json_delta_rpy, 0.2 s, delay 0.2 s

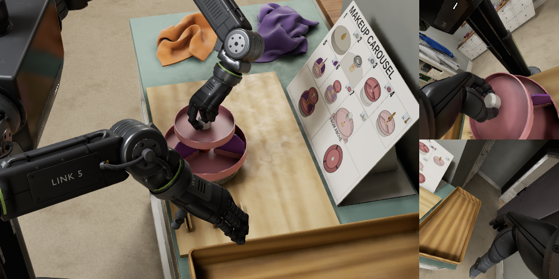R 464 -320 377, 0 0 -100, 100 0 0, 81, tips 13 -10 103, 18 89 104, 3 90 105, -11 90 102, -24 88 86. L 416 162 147, 1 0 -100, 78 63 1, 22, tips 10 -22 104, 20 -57 105, 4 -56 105, -8 -34 48, -18 -34 44. Base. Camera 517 -969 1205, -6 71 -70, 100 8 0

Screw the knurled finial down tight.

{"right": {"position": {"x": -0.3, "y": -0.6, "z": 0.0}}, "left": {"position": {"x": 0.1, "y": 0.0, "z": 0.3}, "rotation": {"roll": 0.1, "pitch": 0.5, "yaw": -2.0}, "grip": 0.09, "thumb": {"thumb_x": 0.5, "thumb_y": -1.1, "thumb_z": -0.9}}}
